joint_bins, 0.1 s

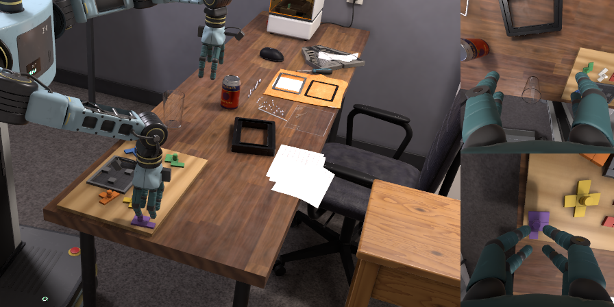R joints 106 47 -123 88 102 -70 -55, 522 -276 810, 0 0 -100, -2 100 0, 17, tips 19 -17 131, 19 16 131, -19 16 131, -19 -16 131. L joints 105 39 -92 71 99 -101 123, 561 247 990, 0 0 -100, 0 -100 0, 112, tips 19 66 131, 19 -66 131, -19 -66 131, -19 66 131. Torso joints 604. Base. Camera 839 -1372 1659, -10 85 -51, 98 17 9

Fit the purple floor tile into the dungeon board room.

128 127 125 127 129 131 128 16 128 129 128 128 127 128 128 127 128 128 129 128 128 128 128 128 128 128 128 255 128 128 128 128 128 128 128 128 128 128 128 128 128 128 128 128
